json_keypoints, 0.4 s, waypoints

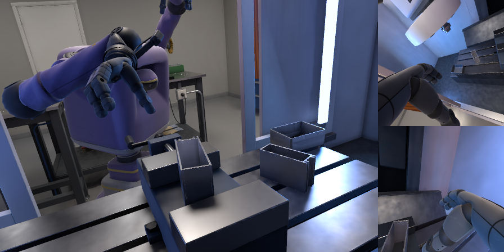R 545 -604 251, 53 -33 -78, -13 -94 30, 83, tips 17 -9 105, 26 91 107, 7 91 107. L 407 -79 460, 0 0 -100, -100 0 0, 83, tips 17 11 104, 26 -92 107, 7 -92 107. Camera 786 -907 336, -39 86 -33, 92 38 -11
{"right": {"points": [481.9, -565.2, 345.1, 552.2, -555.8, 235.5, 538.8, -652.6, 266.6], "thumb": [16.8, -9.3, 104.5], "index": [26.3, 90.8, 106.7], "middle": [7.2, 90.8, 106.7]}, "left": {"points": [407.0, -79.3, 579.6, 355.5, -79.1, 459.7, 458.1, -79.0, 459.5], "thumb": [16.7, 10.8, 104.2], "index": [26.3, -91.8, 106.6], "middle": [7.2, -91.8, 106.6]}}

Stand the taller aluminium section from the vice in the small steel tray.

{"right": {"points": [519.5, -554.6, 327.9, 605.1, -557.4, 229.4, 558.6, -647.4, 244.9], "thumb": [16.8, -7.5, 105.6], "index": [26.3, 88.2, 106.7], "middle": [7.2, 88.2, 106.7]}, "left": {"points": [406.2, -79.3, 579.9, 354.8, -79.2, 459.9, 457.4, -79.1, 459.9]}}
